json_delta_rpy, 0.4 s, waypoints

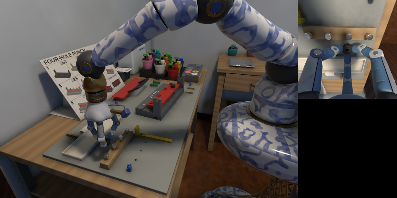R 574 248 66, 0 0 -100, 49 87 0, 19, tips 0 -21 146, 17 10 146, -10 6 146. Base. Camera 262 648 453, 32 -83 -45, -94 -34 -3

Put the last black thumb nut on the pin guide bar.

{"arm": {"position": {"x": -21.3, "y": -74.9, "z": 48.5}, "rotation": {"roll": 0.3, "pitch": 0.4, "yaw": 17.0}, "grip": 0.03, "thumb": {"thumb_x": 0.0, "thumb_y": 12.5, "thumb_z": -5.5}, "index": {"index_x": -14.2, "index_y": -9.4, "index_z": -7.5}, "middle": {"middle_x": 12.8, "middle_y": -8.5, "middle_z": -7.9}}}
